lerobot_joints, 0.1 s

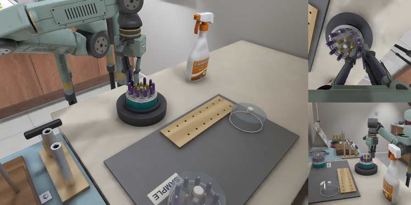R joints 56 107 -58 134 -55 99 128, 496 83 116, 0 0 -100, -67 -74 0, 14. Torso joints 617. Base. Camera 1065 -94 456, -73 34 -60, 40 92 2
{"j1.pos": 56.4, "j2.pos": 107.1, "j3.pos": -58.1, "j4.pos": 134.0, "j5.pos": -55.4, "j6.pos": 99.2, "j7.pos": 127.6, "grip.pos": 12, "t1.pos": 616.5, "forward.pos": 0.0, "left.pos": 0.0, "turn_left.pos": 0.0}

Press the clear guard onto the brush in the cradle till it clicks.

{"j1.pos": 55.6, "j2.pos": 107.5, "j3.pos": -56.2, "j4.pos": 132.1, "j5.pos": -54.0, "j6.pos": 101.1, "j7.pos": 127.0, "grip.pos": 12, "t1.pos": 617.6, "forward.pos": 0.1, "left.pos": 0.0, "turn_left.pos": 0.0}
